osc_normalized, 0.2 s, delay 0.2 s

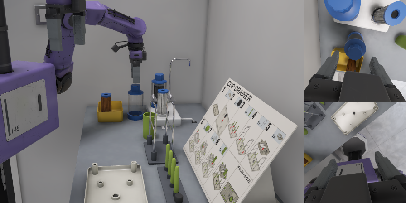R 350 -78 1174, 0 0 -100, 0 -100 0, 94. L 303 486 945, 0 0 -100, 45 -89 0, 76. Base. Camera 813 -777 1296, -31 90 -32, 94 33 2

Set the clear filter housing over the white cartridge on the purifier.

[0.000, 0.000, 0.000, 0.000, 0.000, 0.000, -1.00, -0.001, -0.001, -0.117, 0.000, 0.000, 0.000, -0.63, 0.000, 0.000, 0.000]
